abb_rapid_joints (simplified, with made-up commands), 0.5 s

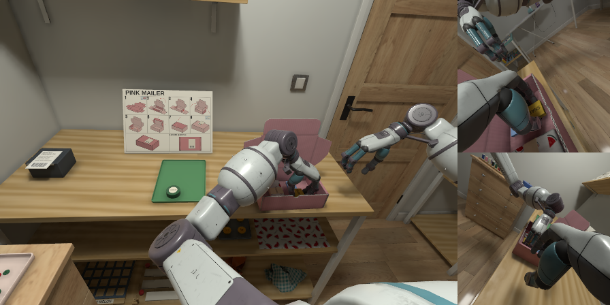R joints 73 44 -35 91 101 -86 -57, 717 -211 152, 0 17 -98, -1 98 17, 50, tips 21 23 153, 30 93 155, 6 93 155. L joints 72 26 -49 94 74 -78 -40, 706 -14 41, 4 0 -100, -3 100 0, 35, tips 22 -30 153, 30 -85 154, 6 -85 155. Torso joints 470. Base. Camera 89 338 649, 82 -9 -56, -7 -100 6
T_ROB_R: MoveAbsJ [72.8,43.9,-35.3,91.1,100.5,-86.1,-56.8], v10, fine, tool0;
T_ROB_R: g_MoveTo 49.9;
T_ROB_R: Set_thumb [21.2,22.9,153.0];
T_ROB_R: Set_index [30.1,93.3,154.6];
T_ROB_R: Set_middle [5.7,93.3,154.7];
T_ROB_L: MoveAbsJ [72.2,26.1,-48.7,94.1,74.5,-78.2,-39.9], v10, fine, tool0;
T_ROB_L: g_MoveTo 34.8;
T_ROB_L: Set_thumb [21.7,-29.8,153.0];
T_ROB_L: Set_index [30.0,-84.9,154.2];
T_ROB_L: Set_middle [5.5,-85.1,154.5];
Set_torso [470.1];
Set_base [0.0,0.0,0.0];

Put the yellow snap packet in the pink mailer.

T_ROB_R: Set_thumb [21.2,22.2,153.0];
T_ROB_R: Set_index [30.1,93.4,154.6];
T_ROB_R: Set_middle [5.8,93.4,154.7];
T_ROB_L: MoveAbsJ [71.2,26.1,-49.0,93.6,73.9,-77.2,-40.7], v30, fine, tool0;
T_ROB_L: g_MoveTo 37.8;
T_ROB_L: Set_thumb [21.7,-28.6,153.1];
T_ROB_L: Set_index [30.0,-86.8,154.5];
T_ROB_L: Set_middle [5.5,-86.9,154.8];
Set_base [-0.1,-0.1,0.0];
